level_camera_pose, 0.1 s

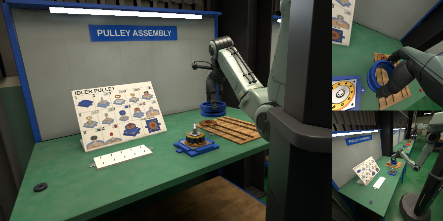R 197 188 867, 1 100 1, 11 -2 99, 107, tips 20 -5 149, 31 121 150, 8 121 150, -13 51 67. Base. Camera 352, -2 23 97, 100 7 0
R549547467501600501511498599107t500500500i500500500m500500500r500500500 B500500500

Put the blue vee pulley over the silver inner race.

R539545458500600501511499599092t501531501i499484503m500487501
